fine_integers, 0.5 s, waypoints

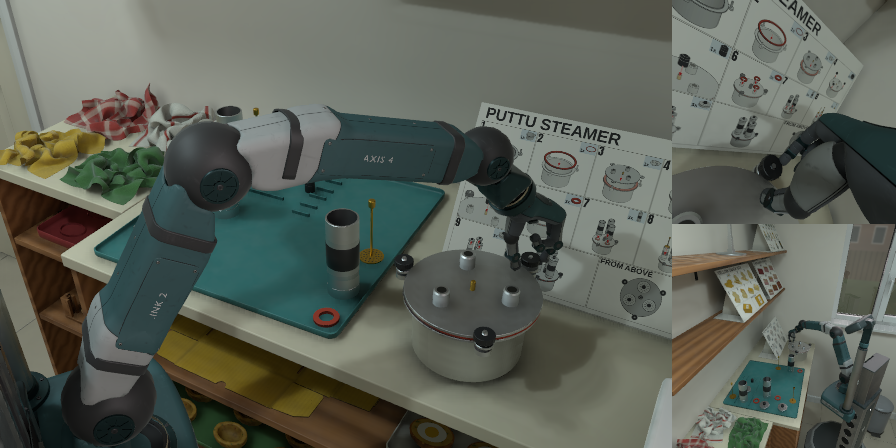R 689 -36 138, 0 0 -100, 100 -8 0, 20, tips 15 23 124, 15 73 125, 6 43 74. Base. Camera 60 -690 781, 35 75 -56, 90 -43 -2
68933,-3571,13806,-23104,-21285,-8,2019,1541,2283,12410,1493,7291,12550,626,4313,7442,0,0,0

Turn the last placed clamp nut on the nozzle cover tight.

71467,-4616,13742,-23289,-21083,-8,1876,1519,2266,12408,1531,7033,12541,621,4317,7455,-5,0,4
